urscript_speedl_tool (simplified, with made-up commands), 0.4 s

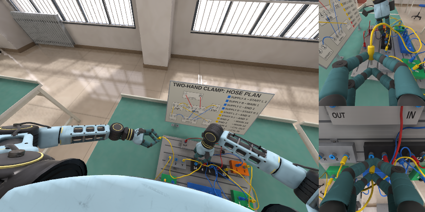R 229 664 117, -5 95 -31, 98 0 -19, 0, tips 19 -1 131, 19 7 133, -19 5 132, -19 -6 132. L -20 602 202, 90 44 -4, -5 0 -100, 5, tips 19 9 130, 19 -13 131, -19 -4 130, -19 6 130. Base. Camera 780, 0 81 59, 100 0 0

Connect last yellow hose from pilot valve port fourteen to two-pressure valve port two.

right: speedl(in_tool([0.004, -0.010, 0.013, 0.01, -0.05, 0.00]), a=5)
right: rq_move(255)
right: set_thumb([0.000, 0.000, 0.000])
right: set_index([0.000, 0.000, 0.000])
right: set_middle([0.000, 0.000, 0.000])
right: set_ring([0.000, 0.000, 0.000])
left: speedl(in_tool([0.000, 0.000, 0.000, 0.00, 0.00, 0.00]), a=5)
left: rq_move(255)
left: set_thumb([0.000, 0.000, 0.000])
left: set_index([0.000, 0.000, 0.000])
left: set_middle([0.000, 0.000, 0.000])
left: set_ring([0.000, 0.000, 0.000])
set_base([0.000, 0.000, 0.000])
